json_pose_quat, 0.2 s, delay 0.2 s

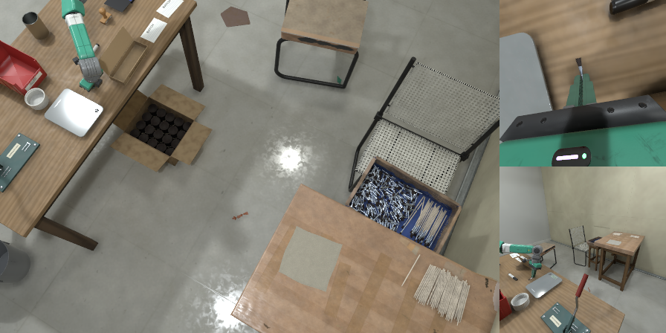R 549 56 213, 1 -37 -93, -100 -2 0, 3. Base. Camera 1058 1168 1867, -29 -16 -94, -49 87 0
{"arm": {"position": [0.549, 0.056, 0.213], "rotation": [0.132, 0.702, -0.687, 0.135], "gripper": 0.003}, "base": [0.000, 0.000, 0.000]}

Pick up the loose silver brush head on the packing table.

{"arm": {"position": [0.562, 0.032, 0.231], "rotation": [0.118, 0.771, -0.609, 0.143], "gripper": 0.000}}
